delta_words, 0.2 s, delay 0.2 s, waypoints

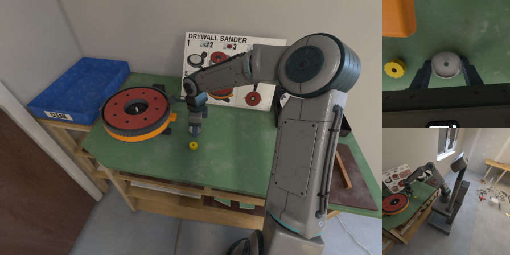R 16 580 509, 0 100 0, 5 0 100, 53. Base. Head 8 48. Camera 592, 0 75 66, 100 0 0

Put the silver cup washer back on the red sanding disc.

R up 15 tipaway 0 close 10 B500500500 E502499
